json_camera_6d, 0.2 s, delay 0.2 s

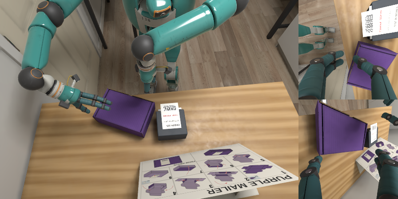R -206 34 702, 66 42 62, 73 -18 -66, 126, tips 0 -75 146, 12 74 147, -12 74 146. L 3 -63 732, 8 35 93, -16 93 -34, 22, tips 0 20 146, 12 -19 146, -12 -19 146. Base. Camera 789, -8 -44 -89
{"right": {"position": [-0.206, 0.034, 0.702], "rotation": [0.160, -0.890, 0.427, 0.733, -0.182, -0.655], "gripper": 0.126, "thumb": [0.000, -0.075, 0.146], "index": [0.012, 0.074, 0.147], "middle": [-0.012, 0.074, 0.146]}, "left": {"position": [0.003, -0.063, 0.732], "rotation": [0.984, 0.119, -0.131, -0.157, 0.928, -0.339], "gripper": 0.022, "thumb": [0.000, 0.020, 0.146], "index": [0.012, -0.019, 0.146], "middle": [-0.012, -0.019, 0.146]}, "base": [0.000, 0.000, 0.000]}

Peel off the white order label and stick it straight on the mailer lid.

{"right": {"position": [-0.206, 0.037, 0.703], "rotation": [0.161, -0.891, 0.424, 0.732, -0.180, -0.657], "gripper": 0.126, "thumb": [0.000, -0.075, 0.146], "index": [0.012, 0.073, 0.146], "middle": [-0.012, 0.074, 0.146]}, "left": {"position": [0.003, -0.060, 0.733], "rotation": [0.984, 0.118, -0.132, -0.156, 0.929, -0.335], "gripper": 0.022, "thumb": [0.000, 0.020, 0.146], "index": [0.012, -0.019, 0.146], "middle": [-0.012, -0.019, 0.146]}, "base": [0.000, -0.001, 0.006]}
